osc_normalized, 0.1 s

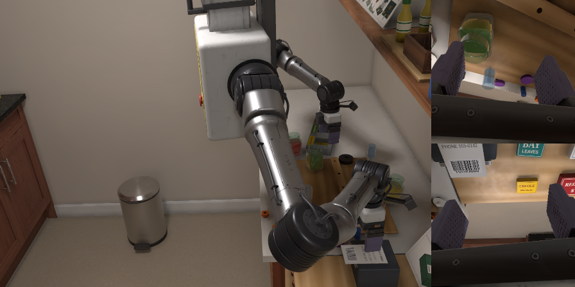R 280 -350 1067, 0 0 -100, 0 -100 0, 94. L 369 247 1023, 0 0 -100, 8 -100 0, 82. Base. Camera -105 -1217 1861, 3 87 -49, 99 -8 -8

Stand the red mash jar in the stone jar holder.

[0.000, 0.000, 0.000, 0.000, 0.000, 0.000, -1.00, -0.081, 0.142, -0.042, -0.001, -0.002, 0.011, -0.74, 0.000, 0.000, 0.000]
